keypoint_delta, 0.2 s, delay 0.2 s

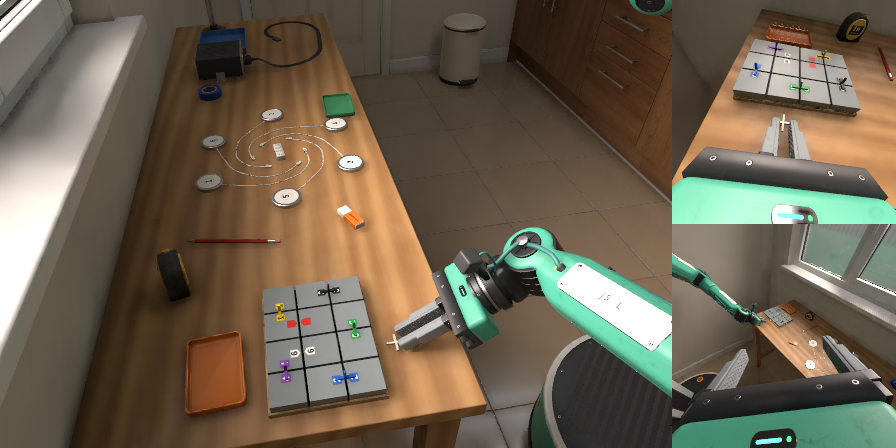R 322 140 978, -55 43 -72, -83 -30 46, 110. L 75 597 443, -81 57 -11, -13 1 99, 14. Camera 612, -3 65 76, 100 5 0

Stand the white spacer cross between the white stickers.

R500500500500500500500500500 L500500500502499486498499513
